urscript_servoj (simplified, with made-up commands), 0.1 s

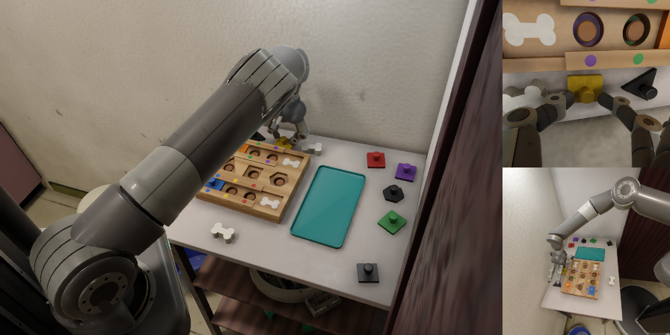R joints -20 73 39 65 -52 59 -88, 573 493 40, -5 17 -98, -64 75 16, 32, tips 0 -29 175, 30 125 157, 0 27 178, -30 125 157. Torso joints 882. Base. Camera 234 -392 914, 16 67 -72, 93 -36 -12
servoj([-0.3495, 1.2658, 0.6816, 1.1379, -0.9129, 1.0213, -1.5429])
rq_move(201)
set_thumb([0.000, -0.029, 0.175])
set_index([0.030, 0.125, 0.157])
set_middle([0.000, 0.027, 0.178])
set_ring([-0.030, 0.125, 0.157])
set_torso([0.882])
set_base([0.000, 0.000, 0.0000])

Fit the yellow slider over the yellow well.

servoj([-0.3501, 1.2705, 0.6796, 1.1382, -0.9135, 1.0135, -1.5395])
set_index([0.030, 0.124, 0.158])
set_ring([-0.030, 0.124, 0.157])
